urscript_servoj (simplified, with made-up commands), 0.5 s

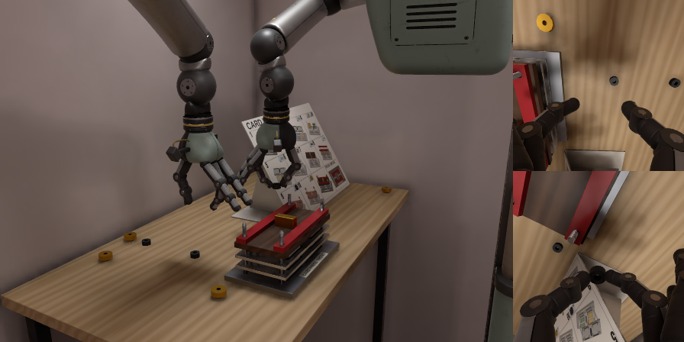R joints 88 33 -117 117 -70 -18 140, 416 -173 940, 6 -9 -99, 84 54 0, 16, tips 0 -19 145, 23 88 140, 0 15 146, -23 89 140. L joints 90 10 -116 91 -65 -2 -12, 489 25 943, 0 1 -100, 100 -5 0, 49, tips 0 37 145, 23 -102 129, 0 -30 146, -23 -99 132. Torso joints 880. Base. Camera -42 741 1250, 47 -84 -27, -88 -48 -2
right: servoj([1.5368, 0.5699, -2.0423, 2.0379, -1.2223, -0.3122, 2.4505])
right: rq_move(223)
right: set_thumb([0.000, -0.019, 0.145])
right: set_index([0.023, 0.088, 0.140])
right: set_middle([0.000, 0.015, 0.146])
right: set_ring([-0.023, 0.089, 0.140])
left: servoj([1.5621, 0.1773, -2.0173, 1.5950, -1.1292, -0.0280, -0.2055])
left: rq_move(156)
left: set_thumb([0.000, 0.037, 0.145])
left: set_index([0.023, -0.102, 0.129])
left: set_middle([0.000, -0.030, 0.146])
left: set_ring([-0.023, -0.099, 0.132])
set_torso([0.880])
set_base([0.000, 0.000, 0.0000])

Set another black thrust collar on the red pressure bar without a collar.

right: servoj([1.5694, 0.5279, -2.0231, 2.2060, -1.2882, -0.3309, 2.4547])
right: rq_move(253)
right: set_thumb([0.000, -0.012, 0.142])
right: set_index([0.023, 0.080, 0.144])
right: set_middle([0.000, 0.006, 0.143])
left: servoj([1.4968, 0.1019, -2.0564, 1.4055, -1.0759, -0.0083, -0.3148])
left: rq_move(161)
left: set_thumb([0.000, 0.034, 0.145])
left: set_index([0.023, -0.103, 0.129])
left: set_middle([0.000, -0.031, 0.147])
left: set_ring([-0.023, -0.102, 0.130])
